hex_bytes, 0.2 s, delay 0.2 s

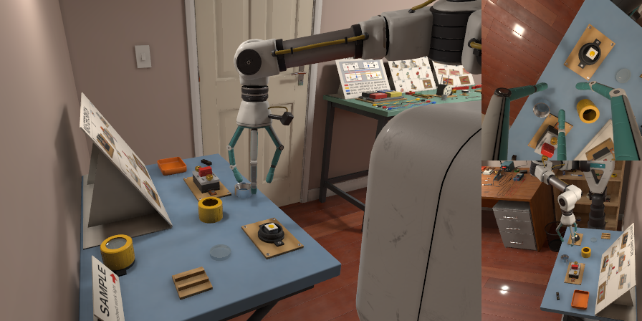R 30 344 715, 0 100 -1, -89 -1 -45, 69, tips 0 -41 200, 35 20 199, -35 21 199. Base. Camera 427, 0 37 93, 100 1 0

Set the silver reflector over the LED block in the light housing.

6B67BE8647F68017F09B4800800800800800800800800800800800800
